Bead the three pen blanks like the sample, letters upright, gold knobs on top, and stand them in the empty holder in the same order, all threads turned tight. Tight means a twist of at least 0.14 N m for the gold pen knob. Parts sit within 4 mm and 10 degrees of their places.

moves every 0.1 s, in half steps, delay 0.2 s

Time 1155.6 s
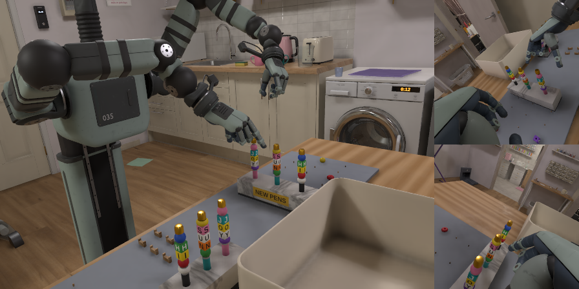C518 R512563437532590531573498432061t513489603i513589604m505537562r492534555e420508409 L533547484468594487462500593016t514481591i514441591m505463562r491466555e488471547

Le521526548
Le523528544
Le524532542
Le524534537
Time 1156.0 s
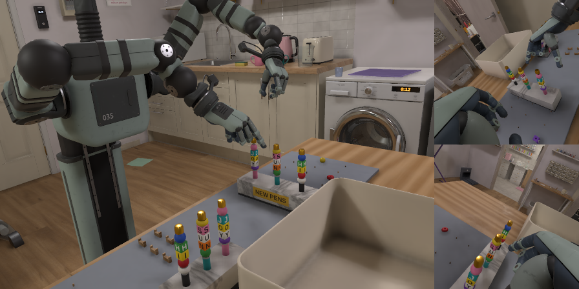C518 R512563437532590531573498432061t513489603i513589604m505537562r492534555e420508409 L533547484468594487462500593016t514481591i514441591m505463562r491466555e491474558

Le527536534
L497498499e527538529
Le527540525
L497498499500502500500e528542522
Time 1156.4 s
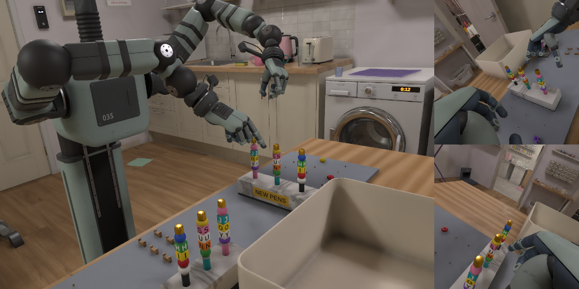C518 R512563437532590531573498432061t513489603i513589604m505537562r492534555e420508409 L533547484468594487462500593016t514481591i514441591m505463562r491466555e496481567

Le528542517
L496498500500500500500e527542514
Le525542510
Le525540506
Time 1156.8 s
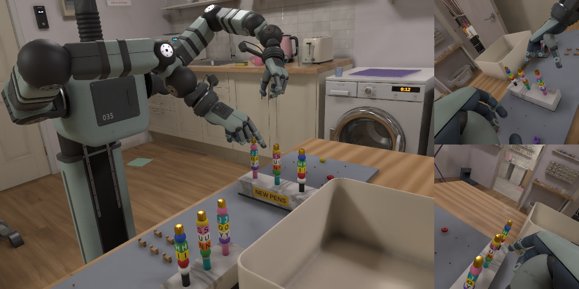C518 R512563437532590531573498432061t513489603i513589604m505537562r492534555e420508409 L533547484468594487463500593016t514481591i514441591m505463562r491466555e501490572

Le524540504
Le522538500
R497502499502500499500t500506501i500498500 L496500497500498500500t500498500i500501500e521534497
R497522499510498493500t500510501i500495501 L492504484502482499500e513518494
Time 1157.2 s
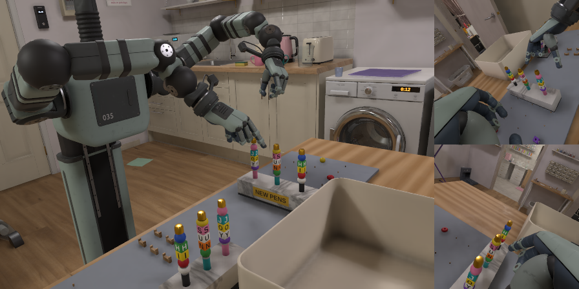C518 R512563437532590531573498432061t513489603i513589604m505537562r492534555e420508409 L533547484468594487463500593016t514481591i514441591m505463562r491466555e506499575

R499550498519494484500t500512501i500492501 L484510466504466498500t500496499i500504499m500500498r500500498
R497578495531490476500t500512500i500491501 L474514450503452496500t500498500i500502500m500500501r500501500
R498590492535488472500t500512500i500490501e451620448 L471516441503442496500t500499499m501500500e508472456
R497576495531492476500t500512500i500489500 L470520439504436498500t500501500m500500501r500500501
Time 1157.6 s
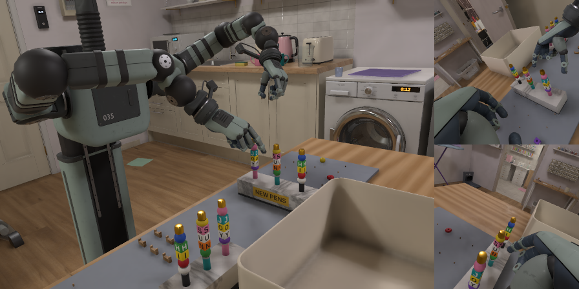C518 R512568438535586537574499433050t513498604i513584605m505537562r492534555e417514405 L532549481470594484451499587014t514479591i514442591m505463562r491466555e509503574

R499552498523494482500t500512500i500489500 L470520439504436498500t500501500i500501500
R498526501t500507500i500489500 L471520441503436496500i500500501
R498508501504500494500i500490500 L470520439503436496500
R498498501501500497500i500495500 L470518439504436498500t500499500
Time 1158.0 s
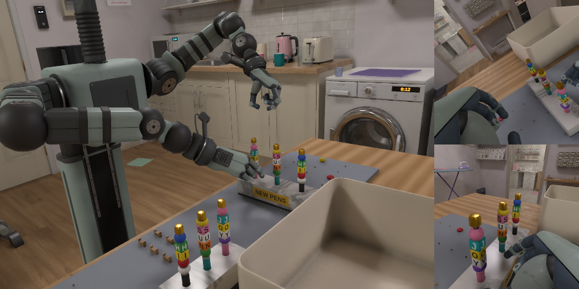C518 R513583437545569557578501438029t513512604i513571605m505537562r492534555e409534397 L527553467481595476418498558013t514478590i514443591m505463562r491466555e509494560

Rt500502500i500496500 L472518438504434498500
R497498499t499500500 L472520438504434498500i500500499
Rt500505499i500493499m500500499r500500499 L473520440504438498500e416490349
Rt500502500i500499500m500500501r499500500 L477516451503450496500e413496380
